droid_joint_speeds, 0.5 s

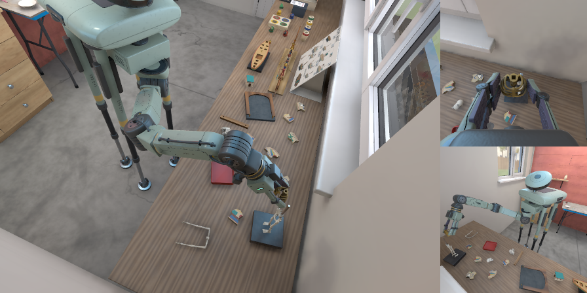R joints 47 103 -64 62 101 -79 -16, 931 -80 1047, 54 38 -75, 58 -81 1, 51. Torso joints 545. Base. Camera 955 -462 1682, -34 48 -81, 73 68 10

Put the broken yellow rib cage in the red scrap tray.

[0.48, -0.45, 0.09, 0.76, 0.22, 0.02, -0.33, 0.61, 0.002, 0.000, 0.000, 0.000]
